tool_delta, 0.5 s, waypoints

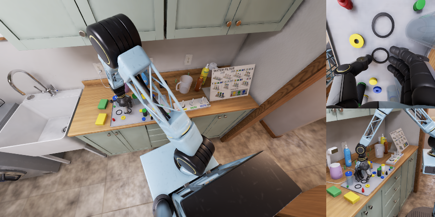R -317 798 563, 0 100 0, -20 0 98, 44, tips 0 -35 176, 30 32 178, 0 32 178, -30 32 178. Camera 1732, 0 81 58, 100 0 0

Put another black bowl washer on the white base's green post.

R501499504500500500489t500506500i500493500m500493500r500493500
